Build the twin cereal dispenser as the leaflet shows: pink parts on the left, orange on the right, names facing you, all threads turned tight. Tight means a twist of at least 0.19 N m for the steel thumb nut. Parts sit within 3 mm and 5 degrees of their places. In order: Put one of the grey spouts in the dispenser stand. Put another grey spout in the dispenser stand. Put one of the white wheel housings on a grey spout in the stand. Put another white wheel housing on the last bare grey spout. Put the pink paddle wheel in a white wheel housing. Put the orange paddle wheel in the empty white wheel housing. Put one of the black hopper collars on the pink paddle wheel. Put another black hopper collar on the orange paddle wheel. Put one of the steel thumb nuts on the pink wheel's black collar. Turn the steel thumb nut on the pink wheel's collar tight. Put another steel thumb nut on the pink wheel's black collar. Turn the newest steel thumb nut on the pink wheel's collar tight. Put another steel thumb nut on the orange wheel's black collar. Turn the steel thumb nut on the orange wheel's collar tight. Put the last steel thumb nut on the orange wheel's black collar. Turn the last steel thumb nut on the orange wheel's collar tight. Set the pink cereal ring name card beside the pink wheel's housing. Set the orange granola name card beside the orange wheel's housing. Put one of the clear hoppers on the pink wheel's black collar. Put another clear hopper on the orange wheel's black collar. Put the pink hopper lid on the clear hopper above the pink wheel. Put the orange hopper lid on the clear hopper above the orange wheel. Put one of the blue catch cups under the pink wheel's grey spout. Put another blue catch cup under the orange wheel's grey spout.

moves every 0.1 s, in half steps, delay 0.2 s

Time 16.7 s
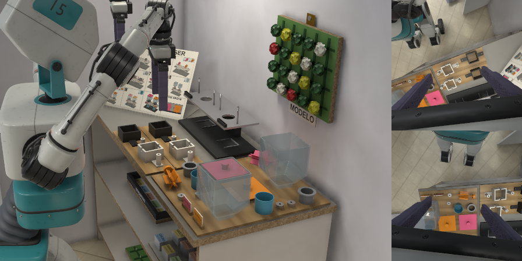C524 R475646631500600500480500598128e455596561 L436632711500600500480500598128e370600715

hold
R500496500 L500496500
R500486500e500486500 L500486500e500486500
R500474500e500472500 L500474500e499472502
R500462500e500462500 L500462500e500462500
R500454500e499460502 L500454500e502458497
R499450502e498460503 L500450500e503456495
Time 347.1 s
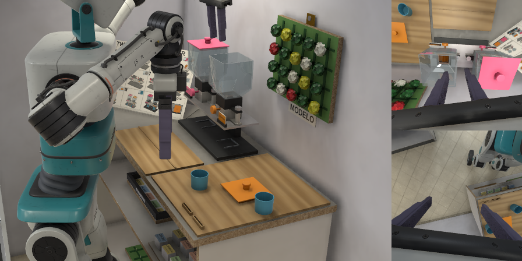C524 R484635534500600500497500600128e436600486 L521624731510599508442499582042e445586742

L525500396496506502500e542476458
L526500394496506502500e544478454
L526500394496506502500e545480448
L525504396496504502500e545484445
L524516398496504502500e544490447
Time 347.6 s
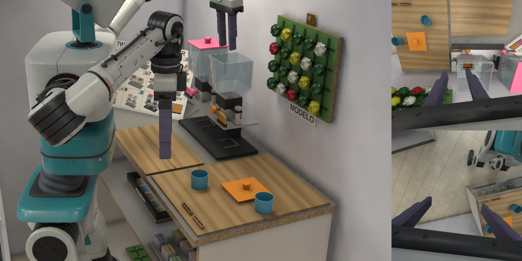C524 R484635534500600500497500600128e436600486 L528624701508600505447499585046e457579730

L524530402496506502500
L522552413498506503500
L519570425499504502503
L516584439497504501500e531522479
L512592449497504501500e528524484
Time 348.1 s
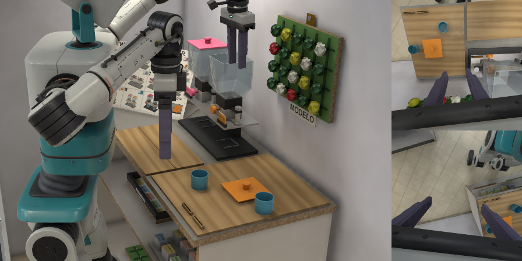C524 R484635534500600500497500600128e436600486 L535633675504600504451499587046e469577715

L510596452497504501500e530530485
L512596453497504501500e532534482
L511596455e532534477
L511596455497502501500e534538474
L511596455497504501500e535542470
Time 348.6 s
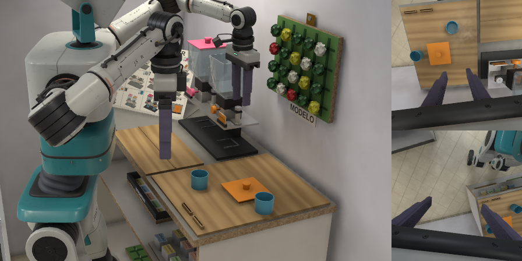C524 R484635534500600500497500600128e436600486 L538659660503600502454499589049e479585709

L511596455499504502500
L512596453
L512594453497502501500
L511592455497504501500e526552457
L511588458e523552453
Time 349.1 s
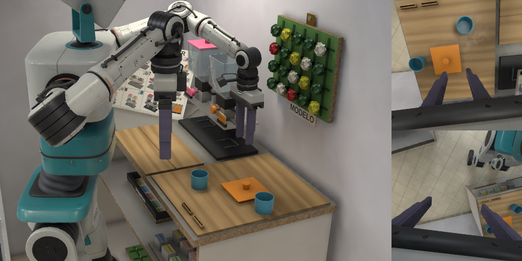C524 R484635534500600500497500600128e436600486 L541687647501600501456499590049e488598699

L509572466500502500500e516546463
L506552475498502499500e511534474
L503526488498502499500e504516489
hold
hold
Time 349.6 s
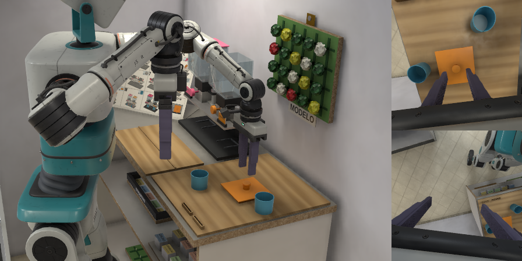C524 R484635534500600500497500600128e436600486 L543706638500600500459500591049e494611688

hold
L502520501
L503538502
L502546501
L501544498
L501540498
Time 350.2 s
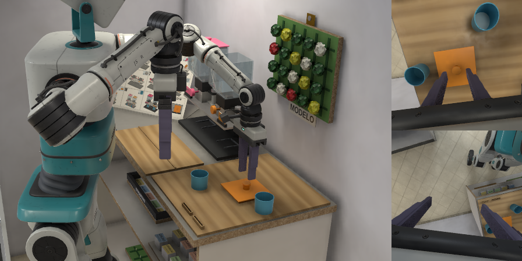C524 R484635534500600500497500600128e436600486 L543711638500600500459500591049e494615687

L500534500
L500520500
hold
hold
L500500500500500500460
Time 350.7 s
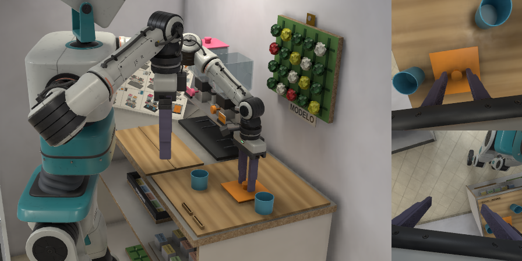C524 R484635534500600500497500600128e436600486 L543720638500600500459500591049e495621686

L502500501500500500460
L500500500500500500460
hold
hold
L499500502500500500470
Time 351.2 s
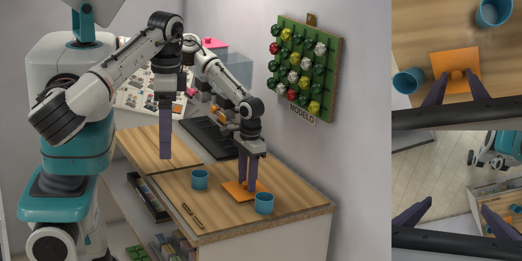C524 R484635534500600500497500600128e436600486 L543720638500600500459500591041e495621686

hold
L500500500
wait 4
L500474504e498476508
L499444509e494454517
L499418518
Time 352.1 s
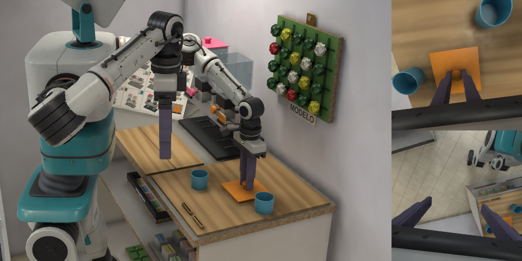C524 R484635534500600500497500600128e436600486 L543720638500600500459500591027e495621686

L496404526
L497398528
L495396527e481444531
L495396527e478440524
L496396530e477446523
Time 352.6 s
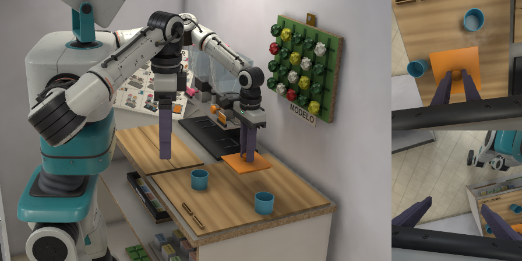C524 R484635534500600500497500600128e436600486 L543695644501600500459500591027e492607694

L496398530e478454522
L497398528e478456517
L497396528e477458514
L494396529e478460510
L495396527e478462505
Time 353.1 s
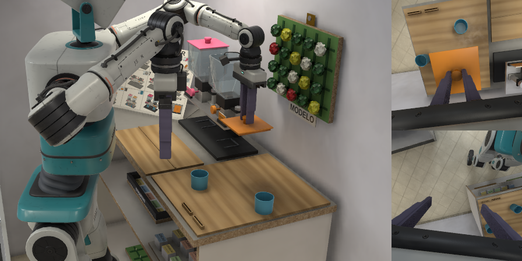C524 R484635534500600500497500600128e436600486 L542666652500600500459500591027e486592701

L497398528e479466499
L496400533e480468498
L496402542e478470501
L492416560e477476514
L487436579e475484529
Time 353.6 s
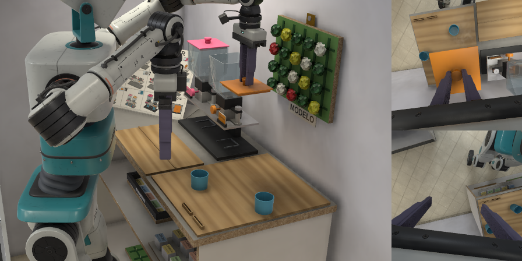C524 R484635534500600500497500600128e436600486 L540637661500600500459501591027e479582703

L487462595500502500500e473492545
L487482602e472500553
L485496606e470508557
L484502607e471512555
L485504606e472514551
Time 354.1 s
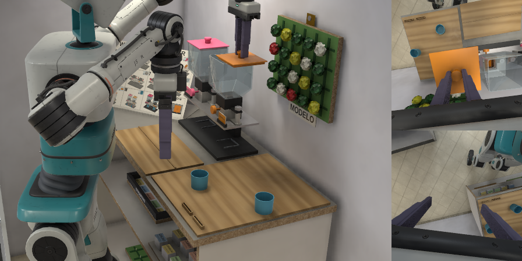C524 R484635534500600500497500600128e436600486 L537624685500600499460501592027e472578713

L485506606e473514545
L486510604e473516540
L488512598e478516536
L490518571
L493522543
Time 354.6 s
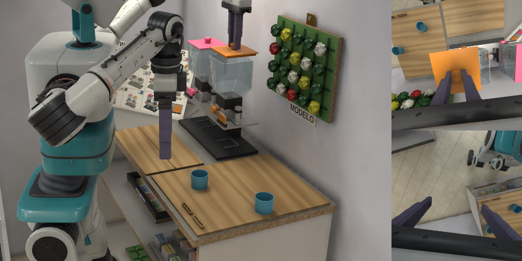C524 R484635534500600500497500600128e436600486 L533626715500600499460501592027e464582727

L498514520
L500504504
hold
hold
L500508500502502501500
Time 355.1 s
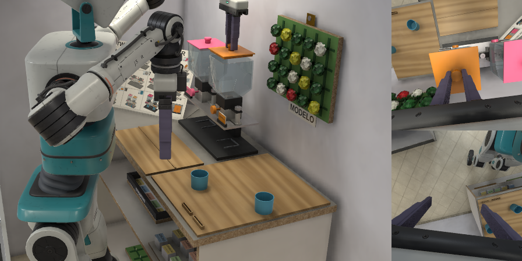C524 R484635534500600500497500600128e436600486 L532630724500600500460500592027e461586732

L500516500
L500518500
L500514500
L500514500
L501516498
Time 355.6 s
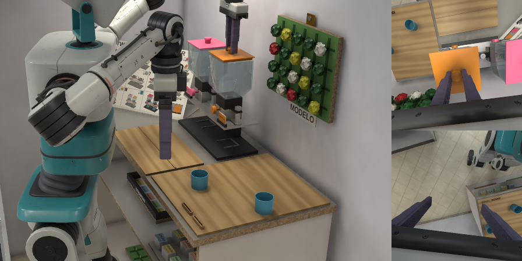C524 R484635534500600500497500600128e436600486 L532633723500600501461499592027e461587733

hold
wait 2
L500498500
L500488500
L500480500
L500478500
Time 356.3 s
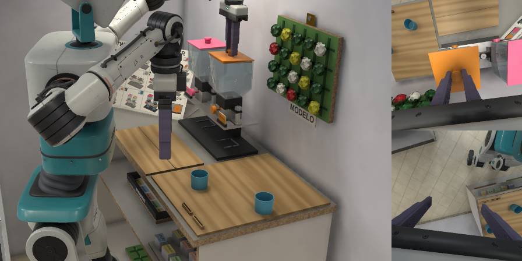C524 R484635534500600500497500600128e436600486 L532635723500600500460500592027e461587733

hold
L500496500
hold
hold
L500506500503498495500
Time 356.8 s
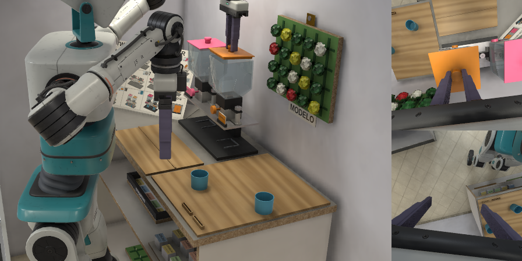C524 R484635534500600500497500600128e436600486 L532631724500600500461500592027e461586732

L502512501503498490500
L499508502502500492500
hold
hold
hold
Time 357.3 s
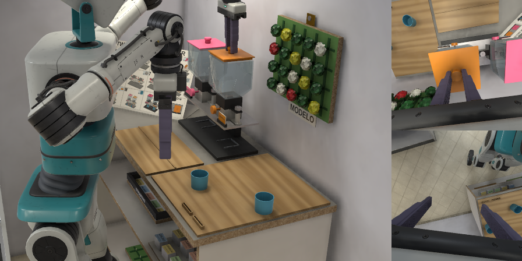C524 R484635534500600500497500600128e436600486 L532633724505600503460499592027e458587735

L500506500497498505500
L501510498495498509500
L503514499e512498491
L501514498499500502500
hold
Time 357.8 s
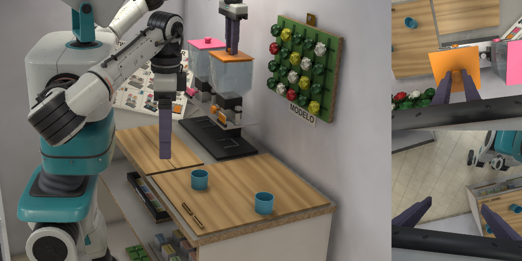C524 R484635534500600500497500600128e436600486 L533634724501600500459500591027e460588734

hold
hold
L500502500500500500515
hold
hold
hold
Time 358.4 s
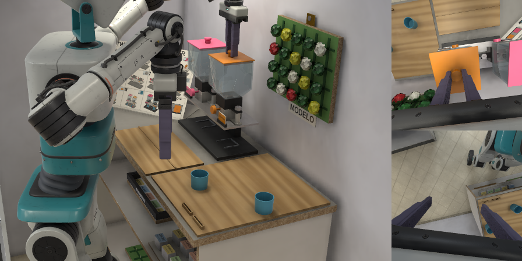C524 R484635534500600500497500600128e436600486 L532636723501600501459500591027e460587734

hold
hold
L500480500
L499462497
L498462476502500497500
L497472451503502490506
